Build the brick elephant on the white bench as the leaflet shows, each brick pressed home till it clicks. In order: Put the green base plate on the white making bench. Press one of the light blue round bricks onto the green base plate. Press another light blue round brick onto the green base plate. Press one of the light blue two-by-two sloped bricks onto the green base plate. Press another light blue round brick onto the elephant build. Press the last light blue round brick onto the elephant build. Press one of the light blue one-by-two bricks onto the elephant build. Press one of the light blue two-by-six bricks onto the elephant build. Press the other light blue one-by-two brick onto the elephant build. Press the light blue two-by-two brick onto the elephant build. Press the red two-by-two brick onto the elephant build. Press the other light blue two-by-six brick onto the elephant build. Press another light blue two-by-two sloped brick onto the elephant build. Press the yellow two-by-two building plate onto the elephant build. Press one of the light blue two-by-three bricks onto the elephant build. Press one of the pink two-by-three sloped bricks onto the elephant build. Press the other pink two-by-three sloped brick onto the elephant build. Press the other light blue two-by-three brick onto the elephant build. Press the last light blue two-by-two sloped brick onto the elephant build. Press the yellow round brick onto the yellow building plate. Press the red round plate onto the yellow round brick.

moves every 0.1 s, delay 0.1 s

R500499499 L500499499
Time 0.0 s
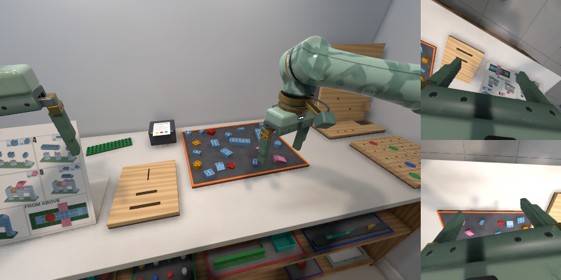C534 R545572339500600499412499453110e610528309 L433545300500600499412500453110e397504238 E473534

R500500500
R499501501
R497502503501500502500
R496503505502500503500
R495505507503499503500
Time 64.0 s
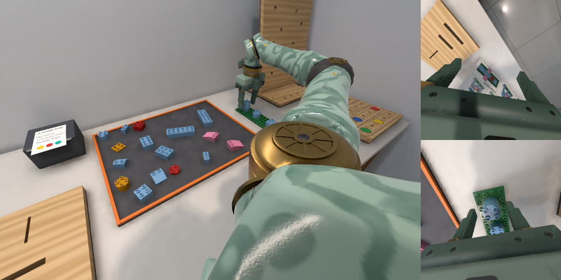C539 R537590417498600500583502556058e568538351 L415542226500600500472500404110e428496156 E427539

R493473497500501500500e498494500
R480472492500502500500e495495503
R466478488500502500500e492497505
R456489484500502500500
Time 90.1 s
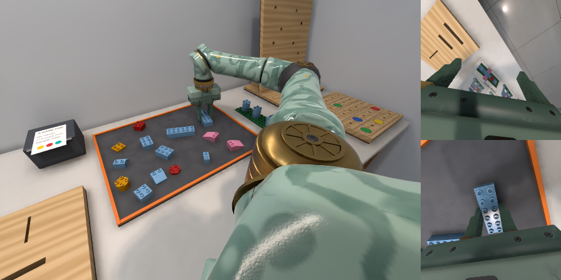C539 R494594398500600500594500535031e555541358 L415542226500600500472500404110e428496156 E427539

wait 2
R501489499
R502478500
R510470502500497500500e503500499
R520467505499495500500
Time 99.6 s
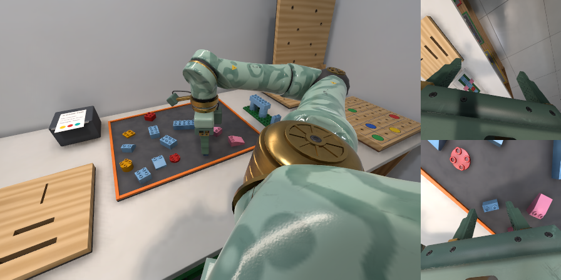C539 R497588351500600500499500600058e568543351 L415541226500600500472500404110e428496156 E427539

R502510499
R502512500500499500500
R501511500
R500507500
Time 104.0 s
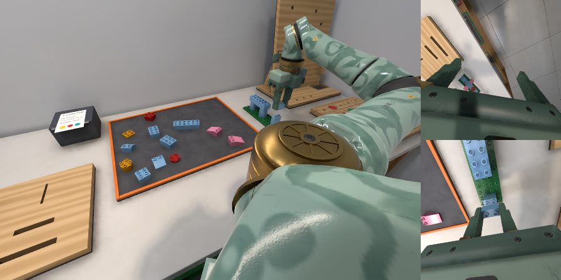C539 R561578389500600500590500544031e592539327 L415542226500600500472500404110e428496156 E427539

R500511500
R500510499
R501508500
R501505500
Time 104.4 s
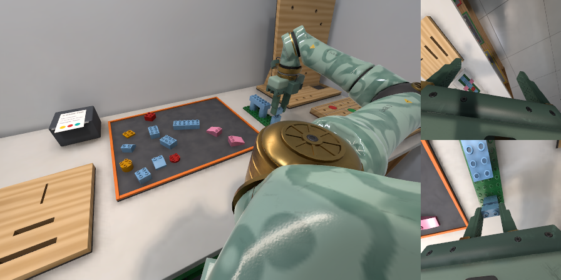C539 R560582389501600500590500544031e593542326 L415542226500600500472500404110e428496156 E427539

R501503500
R501501499
R501501498
R501500500
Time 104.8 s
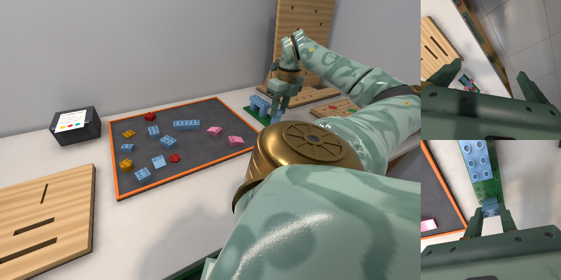C539 R561584389500600500590500544031e593543326 L415542226500600500472500404110e428496156 E427539

R501500501
R500500502
R499500501
R498500499
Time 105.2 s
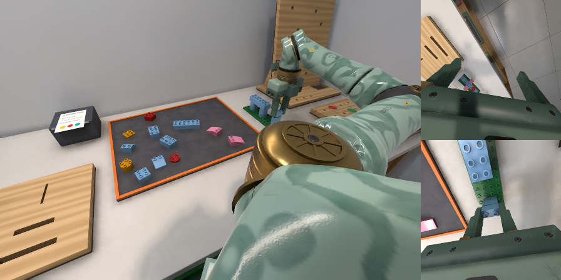C539 R561584390500600500590500544031e593543326 L415542226500600500472500404110e428496156 E427539

R499500498
R501502498
R502503499
R501505500e500507500
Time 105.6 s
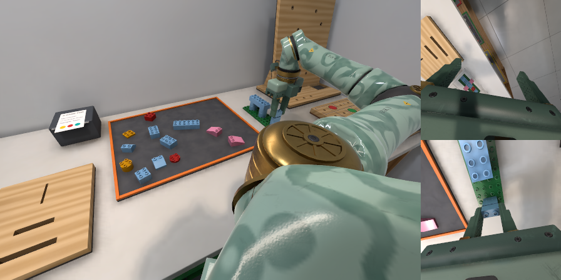C539 R560584389500600500590500544031e593543326 L415542226500600500472500404110e428496156 E427539

R501506500
hold
hold
R501502500
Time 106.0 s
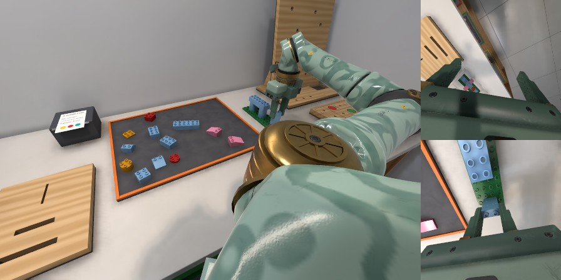C539 R560585390500600500590500544031e592545326 L415542226500600500472500404110e428496156 E427539

R501501500
R501500500
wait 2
R501500500500500500527
hold
R500500500
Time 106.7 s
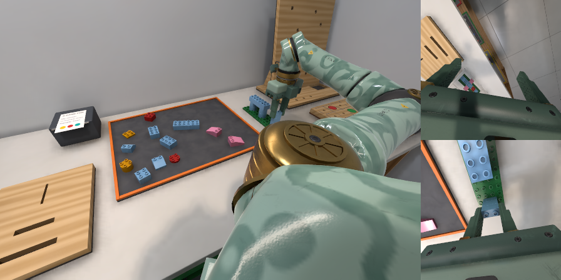C539 R560585389500600500590500544035e593545326 L415542226500600500472500404110e428496156 E427539

hold
R500493500
R500482500
R493474496500499500500
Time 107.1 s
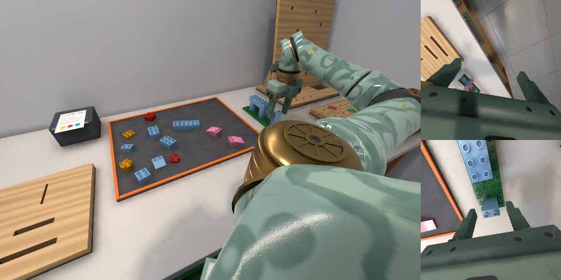C539 R560584389500600500590500544058e592544326 L415542226500600500472500404110e428496156 E427539

R480472491501498500500
R467478485500497500500e496493506
R459489481500497500500
R454497480500497500500e492500512
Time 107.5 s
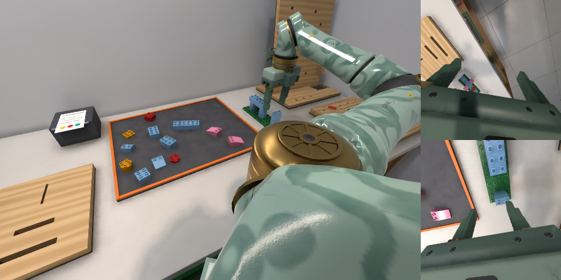C539 R552574386501600500588499547058e591538328 L415542226500600500472500404110e428496156 E427539

R452500478499497501500e490500514
R452501478499497501487e487504518
R452502478500497501500e483508521
R452503478500497501500
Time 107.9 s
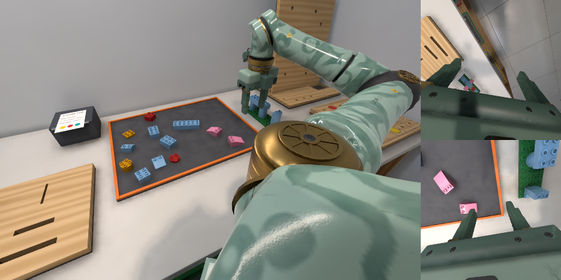C539 R532573376501600500586499551054e587539334 L415542226500600500472500404110e428496156 E427539

R452504478499497501500e477502524
R451504478499497501500
R452505478500497501500
R452506478500497501500
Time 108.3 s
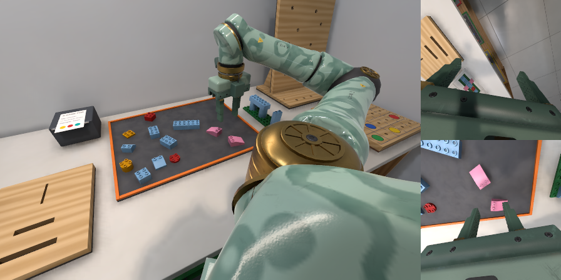C539 R511574366501600500584499555045e577540345 L415542226500600500472500404110e428496156 E427539

R452506478500497501500
R453506477500497501500
R453507475499497501500
R455508473499497501500
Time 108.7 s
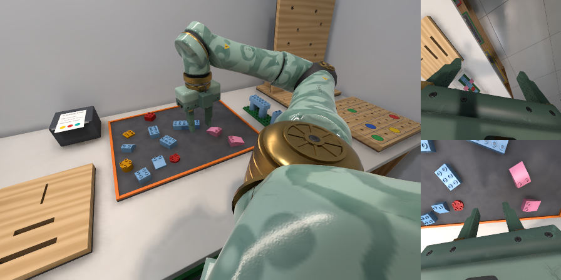C539 R490577356501600501581499559045e560540356 L415542226500600500472500404110e428496156 E427539

R457508470500497501500
R459508467500497501500
R462509464500497501500
R465511463499497501500
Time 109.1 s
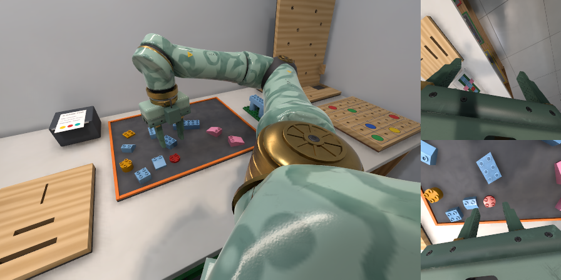C539 R472581343501600501578499562045e540539362 L415542226500600500472500404110e428496156 E427539

R468511463499497502500e457498502
R475512470e464498499
R483513479500498501500
R491511489
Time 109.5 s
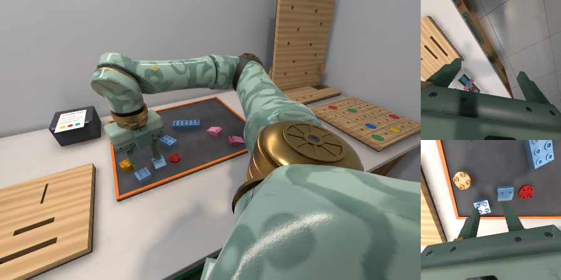C539 R458586328500600500576499565045e521538363 L415542226500600500472500404110e428496156 E427539

R497504496
R500500499
hold
hold
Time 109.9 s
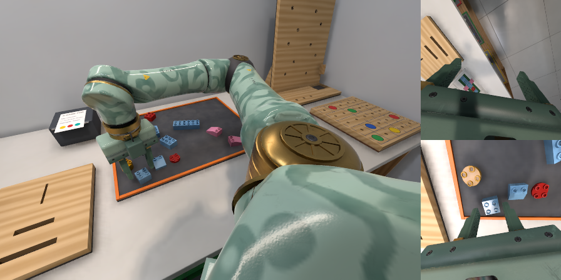C539 R456589325500600500575500566045e518539363 L415542226500600500472500404110e428496156 E427539

R501505500
R501511500
R501512500500499500500
R501510500
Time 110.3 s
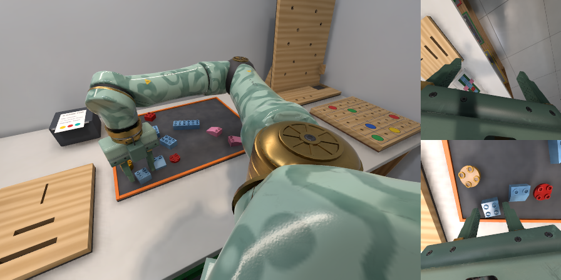C539 R456592325500600500575500566045e518540363 L415542226500600500472500404110e428496156 E427539

R501506500
R501503500
hold
hold
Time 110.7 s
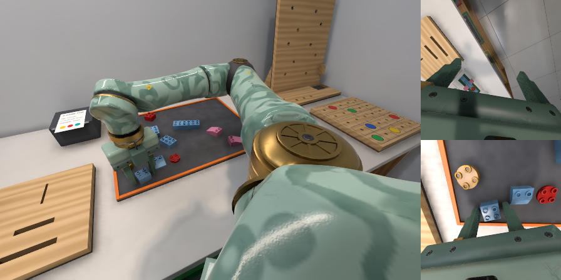C539 R456595325500600500575500567045e518541363 L415542226500600500472500404110e428496156 E427539

R500499500500500500460
R500499500500500500460
R500499500500500500460
hold
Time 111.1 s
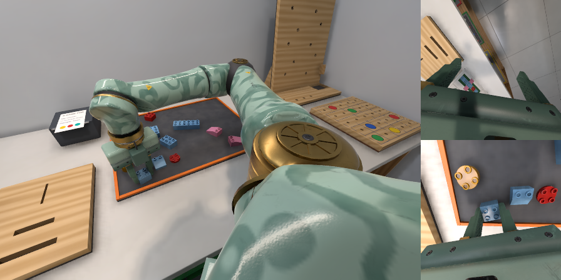C539 R456594325500600500575500567031e518541363 L415542226500600500472500404110e428496156 E427539

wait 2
R501487500
R503475502500501500500
R512470511500502500500
R521470521500503500500
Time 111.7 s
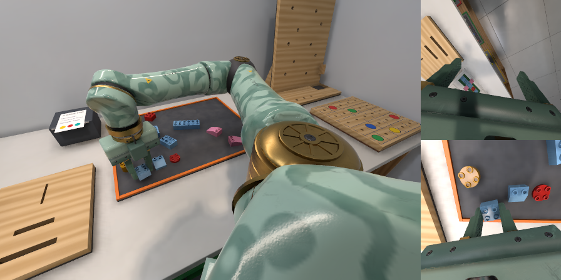C539 R457589326500600500575500566031e519540363 L415542226500600500472500404110e428496156 E427539

R530478530500503500500
R536486536500503499500
R538491539500503499500
R538491540501503499500
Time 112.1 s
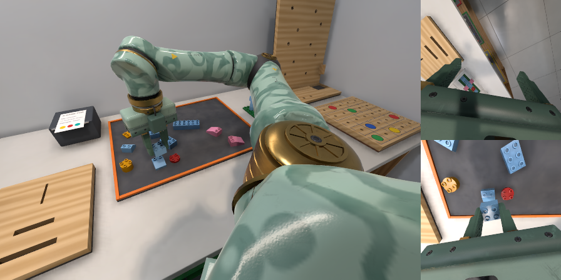C539 R468579338499600499578501563031e535538363 L415542226500600500472500404110e428496156 E427539

R539492539501503499500
R539492539501504499500
R538493539501504499500e533506487
R539493539501503499500
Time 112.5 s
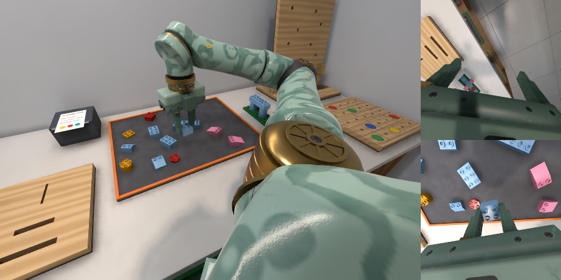C539 R484576355499600500581501559031e555540358 L415542226500600500472500404110e428496156 E427539

R539494539500503499500
R539495540500503499500
R539495540501503499500
R539496539501503499500
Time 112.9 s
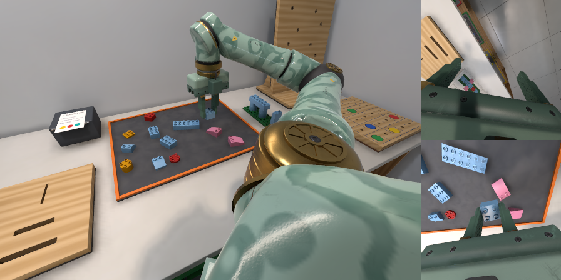C539 R501573373499600499583501555031e567540352 L415542226500600500472500404110e428496156 E427539

R539496539501503499500
R539497540501503499500
R539498540501503499500
R539499540501503499500
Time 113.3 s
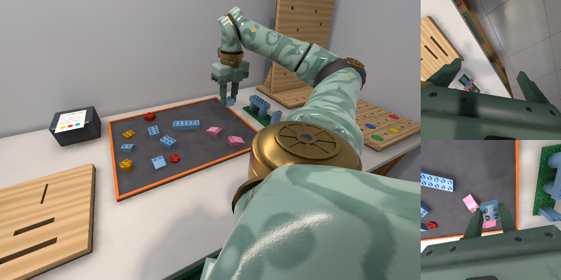C539 R517572390499600499586501551031e573536348 L415542226500600500472500404110e428496156 E427539

R539501539501503500500e498496501
R539503539501503499500e494498504
R537505538501503499500e490497507
R534506535501503499500e487498509
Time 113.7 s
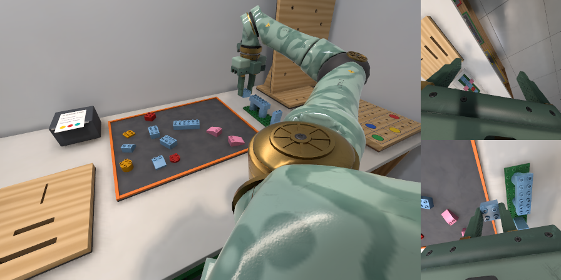C539 R533572407499600499588501547031e572534348 L415542226500600500472500404110e428496156 E427539

R527508527
R518509518501501499500
R509506509501501499500
hold
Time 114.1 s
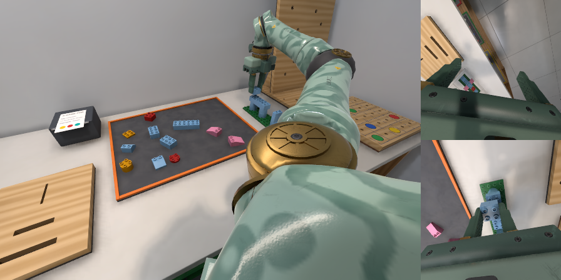C539 R545576419499600499589501545031e567533352 L415542226500600500472500404110e428496156 E427539

hold
hold
R501503500501500501500
R501506500502500502500
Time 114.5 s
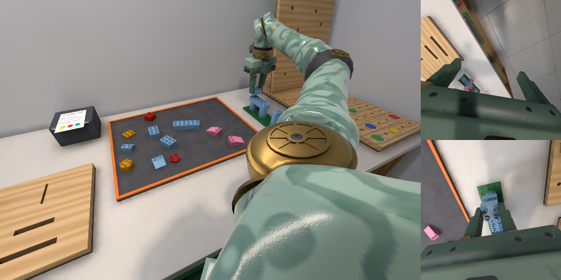C539 R545576420500600500590500544031e566534352 L415542226500600500472500404110e428496156 E427539

R501506500501500502500
R501504500
R500503500
R500502499
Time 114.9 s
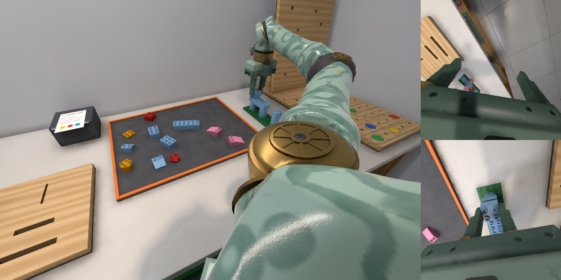C539 R545579420498600501590502544031e568535351 L415542226500600500472500404110e428496156 E427539

R501501499
hold
hold
R501501501
hold
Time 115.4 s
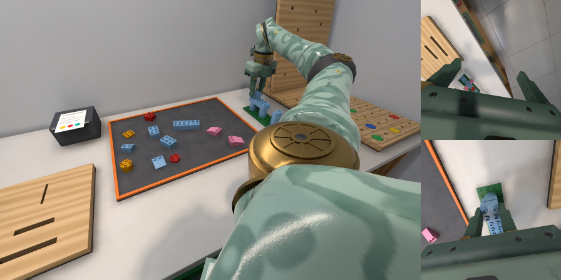C539 R546579420497600501590502544031e568535351 L415542226500600500472500404110e428496156 E427539

R499501501
hold
R499501499
R500502499
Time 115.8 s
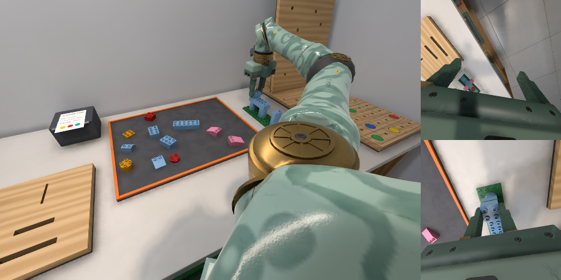C539 R545579420498600501590502544031e568535351 L415542226500600500472500404110e428496156 E427539

R501504499
R501507500
R501509500
R501508500
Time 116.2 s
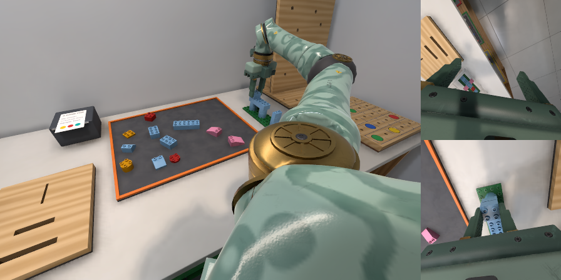C539 R545580420497600502590502544031e568536351 L415542226500600500472500404110e428496156 E427539

hold
R501505500
R501502500
R501501500
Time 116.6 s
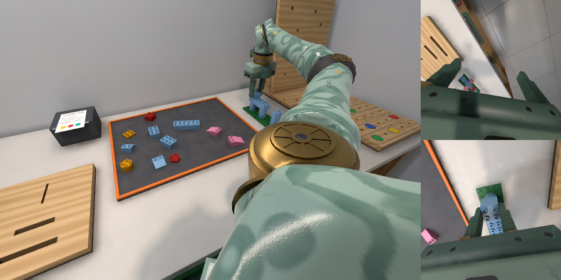C539 R545580420498600501590501544031e568536351 L415542226500600500472500404110e428496156 E427539

hold
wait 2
R500501500500500500527
hold
hold
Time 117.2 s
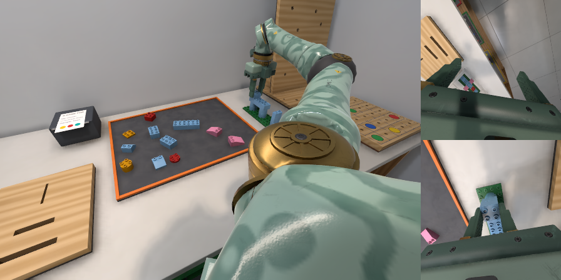C539 R545580420498600501590501544041e568535351 L415542226500600500472500404110e428496156 E427539

hold
R500493499
R500483500
R494474499500503500500e494493503
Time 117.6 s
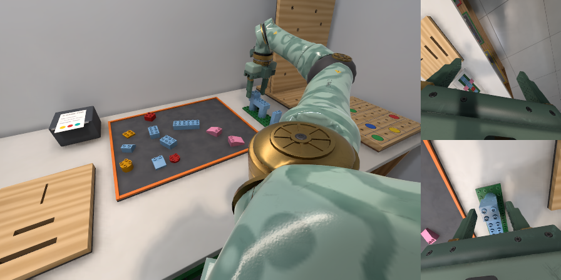C539 R545579420498600501590502544058e568535351 L415542226500600500472500404110e428496156 E427539

R482471496500507500500e492492504
R468476494500509500500e489490506
R458488492500510499500e487495507
R452497491500510500500
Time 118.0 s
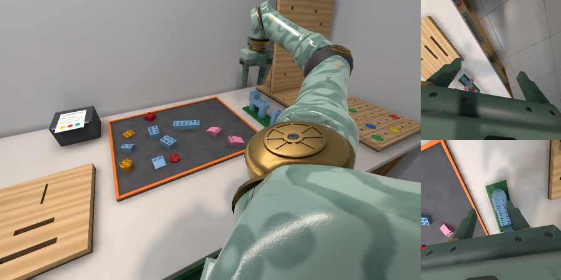C539 R538568419498600501593502536058e565531352 L415542226500600500472500404110e428496156 E427539

R450500490500509500500
R450502490500509500500
R450504490500509500500
R451506491499509501500
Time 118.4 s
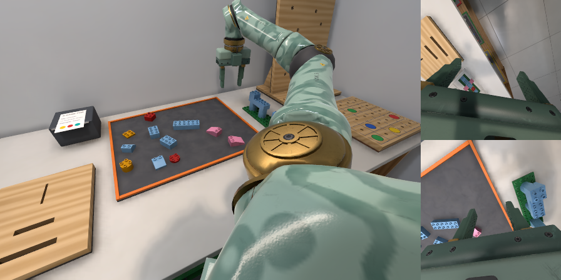C539 R516568414499600502597500522058e557533356 L415542226500600500472500404110e428496156 E427539

R451508491500509501500
R452508491500509500500
R452509490500509500500
R452510490500509501500
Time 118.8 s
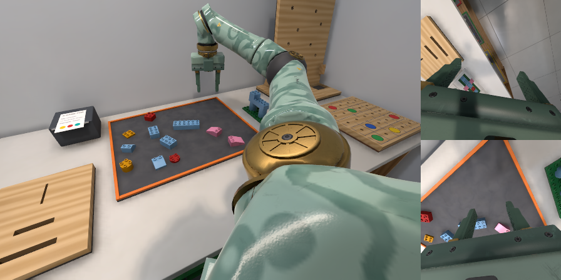C539 R494571410500600501600500508058e545537361 L415542226500600500472500404110e428496156 E427539

R451510491500509501500e464509506
R451511491500509500500e461506504
R451511491500509500500e462503501
R452513490500509501500e463501500
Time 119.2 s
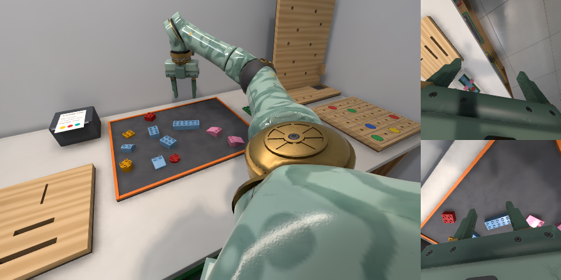C539 R473576406500600501600500494058e529542363 L415542226500600500472500404110e428496156 E427539

R453513491500509501500e463500497
R455513491500509500500e460499495
R457513491500509500500e461501492
R464514493500508501500e467503492
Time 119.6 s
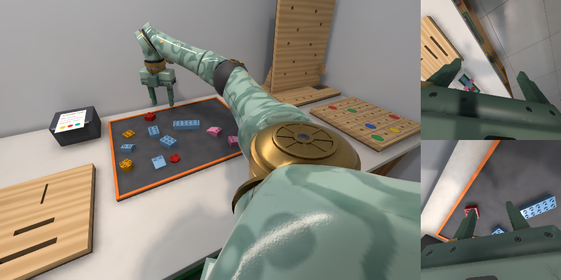C539 R452582401501600500598499480058e511541362 L415542226500600500472500404110e428496156 E427539

R476514495500506501500
R488510498
R496505499501501500500
hold
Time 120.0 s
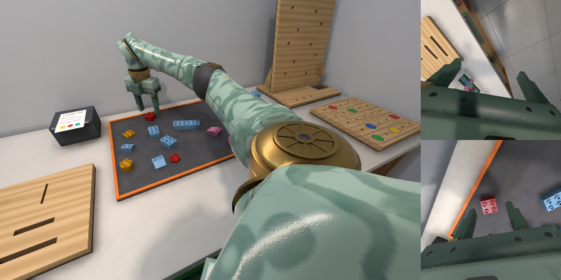C539 R441587399500600500596500471058e500543359 L415542226500600500472500404110e428496156 E427539

hold
hold
R500505500
R499512500500499501500
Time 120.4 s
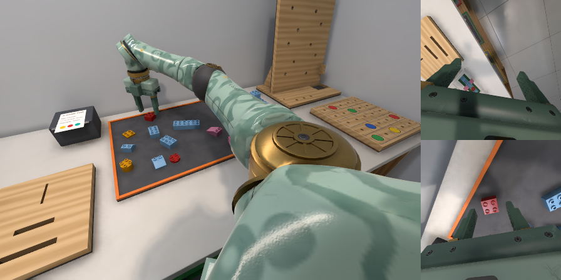C539 R440588399501600500596500471058e500543359 L415542226500600500472500404110e428496156 E427539

R499513500
R501511500
R501507499
R500504500
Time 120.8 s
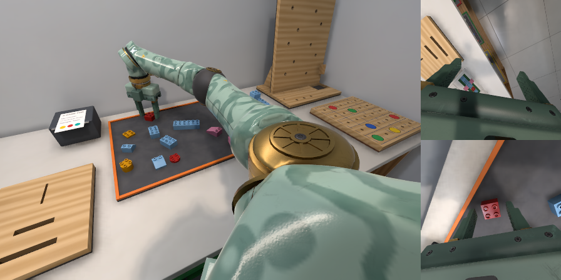C539 R440593399500600500596500472058e501546359 L415542226500600500472500404110e428496156 E427539

R500501500
hold
R501499500500500500460
R501499500500500500460
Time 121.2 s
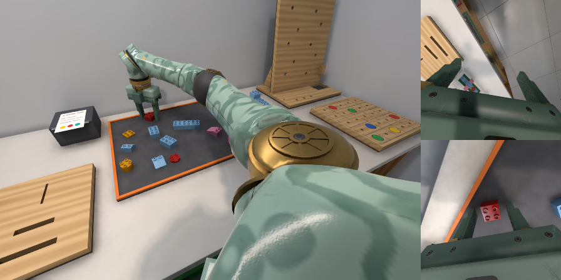C539 R440595399500600500596500472058e500546359 L415542226500600500472500404110e428496156 E427539

R501499499500500500462
hold
R500499500
hold
